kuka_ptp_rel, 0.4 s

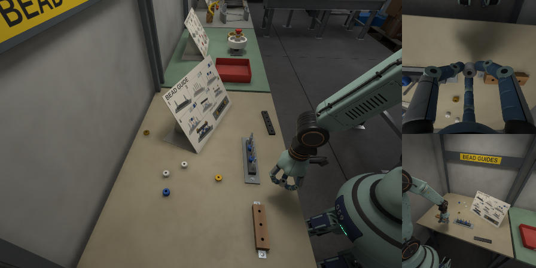R joints 12 6 136 4 30 -76, 300 -67 93, 1 0 -100, 49 87 1, 22, tips 0 -18 146, 18 10 146, -17 9 146. Torso joints 274. Base. Camera 568 314 703, 3 -70 -71, -100 -4 -1

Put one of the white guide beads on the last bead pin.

PTP_REL {A1 10.21, A2 3.30, A3 -11.22, A4 1.19, A5 8.38, A6 -9.24}
GRIP(6.7)
SET_thumb({thumb_x 0.0, thumb_y 2.5, thumb_z -1.0})
SET_index({index_x -3.0, index_y -1.1, index_z -2.0})
SET_middle({middle_x 3.0, middle_y -1.1, middle_z -2.0})
